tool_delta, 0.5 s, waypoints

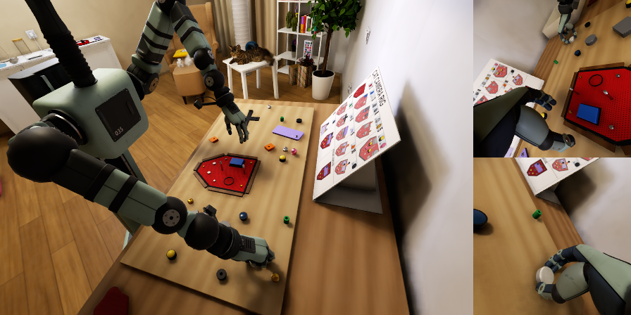R -18 564 245, 0 100 1, 100 0 3, 27, tips 13 20 104, 20 60 105, 5 60 105, -8 34 55. L -54 465 639, 0 100 0, -65 0 76, 56, tips 13 -5 105, 20 -73 105, 5 -74 106, -8 -34 55. Base. Camera 590, -8 66 75, 99 11 0

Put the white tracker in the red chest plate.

R545489471500500500484t501511498i499494499m500495499r500500497 L500500500500500500499t500500500i500500500m500500500r500500500 B500500500
